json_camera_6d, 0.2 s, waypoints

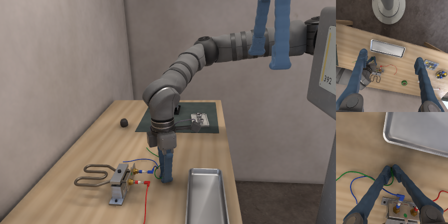R -6 193 772, 5 92 38, 28 35 -89, 3. L 192 -110 500, 5 92 38, -3 38 -92, 124. Camera 1322, -5 -93 -38
{"right": {"position": [-0.006, 0.193, 0.772], "rotation": [0.957, -0.150, 0.247, 0.285, 0.351, -0.892], "gripper": 0.003}, "left": {"position": [0.192, -0.110, 0.500], "rotation": [0.998, -0.032, -0.048, -0.032, 0.381, -0.924], "gripper": 0.124}}

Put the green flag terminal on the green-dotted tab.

{"right": {"position": [-0.003, 0.173, 0.766], "rotation": [0.958, -0.149, 0.247, 0.285, 0.350, -0.892], "gripper": 0.000}, "left": {"position": [0.192, -0.110, 0.500], "rotation": [0.998, -0.032, -0.048, -0.032, 0.381, -0.924], "gripper": 0.124}}
